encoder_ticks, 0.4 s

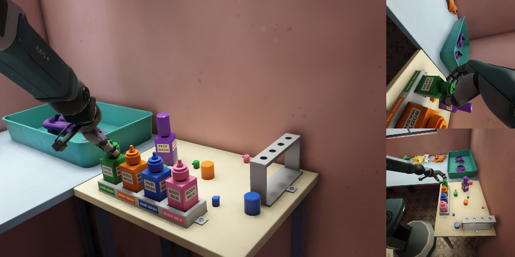R joints -36 8 119 5 -47, 504 307 917, 52 -17 -84, 31 95 0, 39, tips 15 20 125, 24 74 125, 7 74 125. Torso joints 469. Base. Camera 7 -395 1269, 71 61 -35, 63 -78 -7
1637,2138,3404,2103,1509,39,15,20,125,24,74,125,7,74,125,469,0,0,2048

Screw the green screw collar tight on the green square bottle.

1648,2158,3347,2202,1670,18,15,24,124,24,68,125,7,71,125,469,0,0,2048
